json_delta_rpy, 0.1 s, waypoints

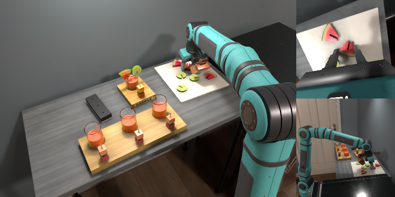R 773 -97 906, 26 2 -97, 8 -100 1, 46. Base. Camera -83 330 1625, 69 -18 -70, -29 -96 -5

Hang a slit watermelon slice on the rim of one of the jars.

{"arm": {"position": {"x": 0.5, "y": -0.5, "z": 54.9}, "rotation": {"roll": -3.9, "pitch": -2.5, "yaw": 4.1}, "grip": 0.39}, "base": {"forward": 0.4, "left": 0.0, "turn_left": 0.0}}
